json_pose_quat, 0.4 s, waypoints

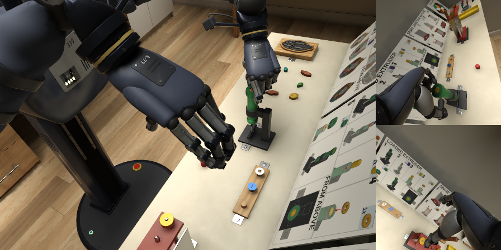R 577 -188 1195, 0 0 -100, 100 0 0, 96, tips 15 -12 123, 21 106 124, 4 106 125, -13 107 122, -28 104 102. L 565 144 985, 0 1 -100, -53 85 1, 27, tips 17 -17 107, 16 -74 108, 7 -45 64, -10 -41 57, -22 -41 51. Camera 736 -403 1489, -41 56 -72, 88 45 -15
{"right": {"position": [0.577, -0.188, 1.195], "rotation": [0.000, -0.707, -0.707, 0.000], "gripper": 0.096, "thumb": [0.015, -0.012, 0.123], "index": [0.021, 0.106, 0.124], "middle": [0.004, 0.106, 0.125], "ring": [-0.013, 0.107, 0.122], "little": [-0.028, 0.104, 0.102]}, "left": {"position": [0.565, 0.144, 0.985], "rotation": [0.000, 0.278, -0.961, -0.003], "gripper": 0.027, "thumb": [0.017, -0.017, 0.107], "index": [0.016, -0.074, 0.108], "middle": [0.007, -0.045, 0.064], "ring": [-0.010, -0.041, 0.057], "little": [-0.022, -0.041, 0.051]}}

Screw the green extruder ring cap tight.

{"right": {"position": [0.578, -0.188, 1.194]}, "left": {"rotation": [0.001, 0.577, -0.816, -0.003], "thumb": [0.016, -0.018, 0.106], "index": [0.016, -0.076, 0.108], "middle": [0.007, -0.043, 0.073], "ring": [-0.010, -0.040, 0.063], "little": [-0.022, -0.040, 0.056]}}
